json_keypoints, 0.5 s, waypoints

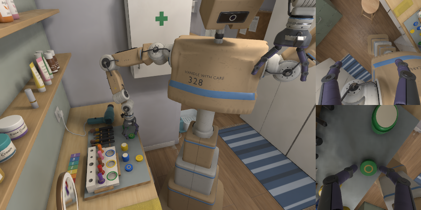R 112 -447 824, 0 0 -100, -91 40 0, 52, tips 0 -35 146, 0 34 146. L 170 226 1387, 0 0 -100, 0 -100 0, 126, tips 0 75 146, 0 -74 147. Base. Camera 844 52 1620, -78 -32 -54, -38 93 -1
{"right": {"points": [112.3, -446.8, 943.9, 145.1, -461.4, 823.8, 79.0, -432.2, 824.0], "thumb": [0.0, -34.6, 145.6], "index": [0.0, 34.2, 146.4]}, "left": {"points": [169.9, 226.3, 1507.2, 169.6, 153.1, 1387.2, 169.6, 299.2, 1387.1], "thumb": [0.0, 74.6, 146.0], "index": [0.0, -74.1, 146.5]}, "base": [0.0, 0.0, 0.000]}

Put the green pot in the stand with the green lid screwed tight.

{"right": {"points": [112.3, -446.2, 943.0, 132.2, -455.0, 823.0, 92.0, -437.2, 823.1], "thumb": [0.0, -23.6, 145.6], "index": [0.0, 22.2, 146.4]}, "left": {"points": [169.5, 226.2, 1507.2, 169.2, 153.2, 1387.2, 169.2, 299.3, 1387.2]}, "base": [0.1, 0.0, 0.000]}
